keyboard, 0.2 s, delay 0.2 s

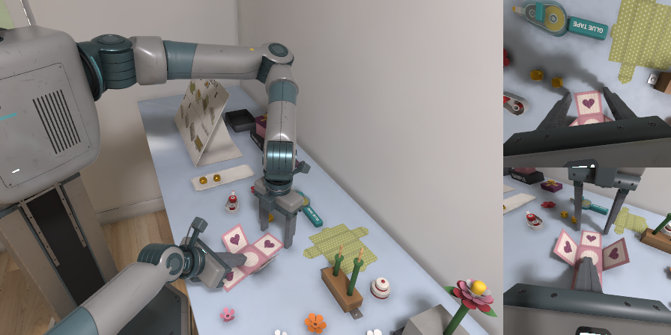R -37 670 532, 56 64 53, 69 0 -73, 0. L 60 668 616, 0 100 0, 69 0 -72, 78. Base. Camera 688, -1 58 82, 100 1 0

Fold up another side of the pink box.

-
